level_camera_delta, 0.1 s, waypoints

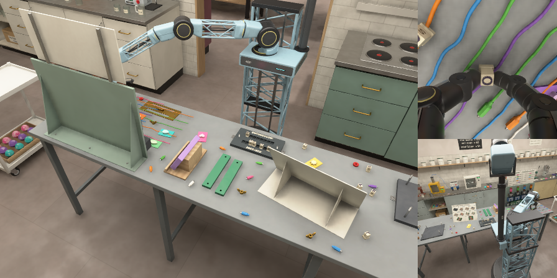R -576 1158 1669, 1 100 -9, 12 -9 -99, 12, tips 0 -20 176, 30 109 169, 0 16 178, -30 111 168. Base. Camera 1192, -1 66 75, 100 1 0

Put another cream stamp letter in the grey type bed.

R500498500500500500488t500508497i500492505m500487495r500492505
